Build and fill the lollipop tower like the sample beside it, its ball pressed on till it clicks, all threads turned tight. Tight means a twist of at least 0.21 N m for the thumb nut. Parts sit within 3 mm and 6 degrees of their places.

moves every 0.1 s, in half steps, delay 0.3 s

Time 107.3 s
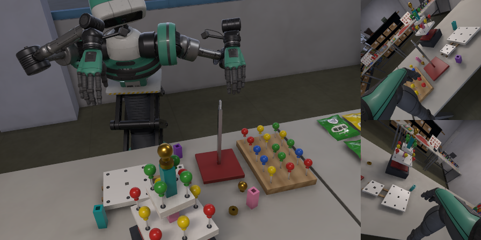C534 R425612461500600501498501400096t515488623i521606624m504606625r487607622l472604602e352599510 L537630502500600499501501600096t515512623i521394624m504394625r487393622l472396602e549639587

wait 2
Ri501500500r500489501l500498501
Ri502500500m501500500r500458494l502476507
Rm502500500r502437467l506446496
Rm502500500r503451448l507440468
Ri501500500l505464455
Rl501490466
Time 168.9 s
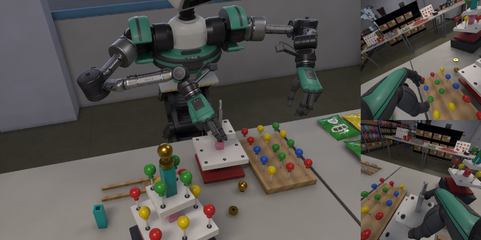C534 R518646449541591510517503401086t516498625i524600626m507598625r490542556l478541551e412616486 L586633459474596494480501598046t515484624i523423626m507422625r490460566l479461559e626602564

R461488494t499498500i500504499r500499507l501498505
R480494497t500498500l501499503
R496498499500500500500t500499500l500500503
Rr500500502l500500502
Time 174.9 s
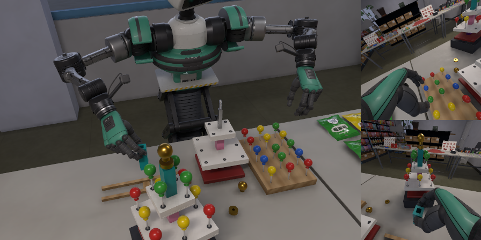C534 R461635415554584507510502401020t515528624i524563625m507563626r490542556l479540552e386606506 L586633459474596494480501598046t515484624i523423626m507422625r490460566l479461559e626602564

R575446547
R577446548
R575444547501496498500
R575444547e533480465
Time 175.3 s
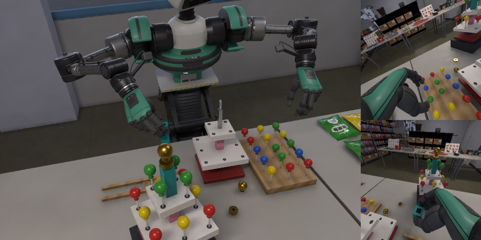C534 R478623425553584508512501401020t515528624i524563625m507563626r490543556l478541551e388605502 L586633459474596494480501598046t515484624i523423626m507422625r490460566l479461559e626602564

R575446547500496500500
R575446547
R574448546
R566452542500498500500
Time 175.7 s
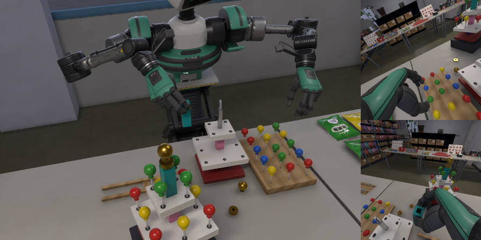C534 R495611435553584509513501401020t515528624i524563625m507563626r490543556l478541551e395602495 L586633459474596494480501598046t515484624i523423626m507422625r490460566l479461559e626602564

R552462534
R537472524
R518486512
hold
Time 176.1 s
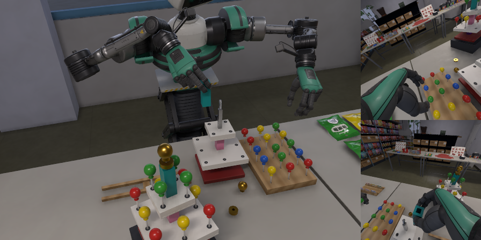C534 R508601443553585509515501401020t515528624i524563625m507563626r490543556l478541551e405598487 L586633459474596494480501598046t515484624i523423626m507422625r490460566l479461559e626602564

hold
hold
R500498500
R512498504
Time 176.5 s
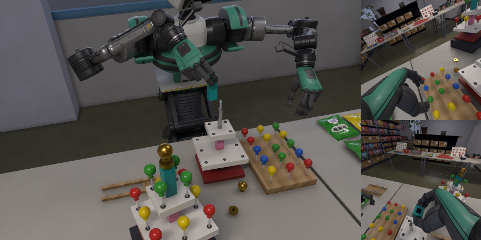C534 R513598446553585509515501401020t515528624i524563625m507563626r490543556l478541551e410596485 L586633459474596494480501598046t515484624i523423626m507422625r490460566l479461559e626602564

R533498511502500501500
R538504513t503522493l500501500
R528514510502500501500
R515524504e504502498
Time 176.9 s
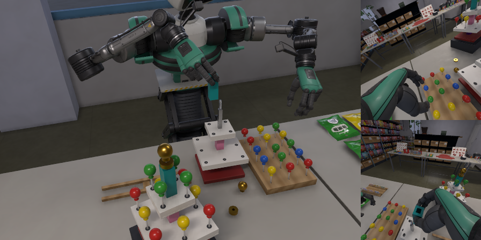C534 R515598447553585509515501401020t515528624i524563625m507563626r490543556l478541551e410595484 L586633459474596494480501598046t515484624i523423626m507422625r490460566l479461559e626602564

R504528501
R499530502
R499534502
R500534500
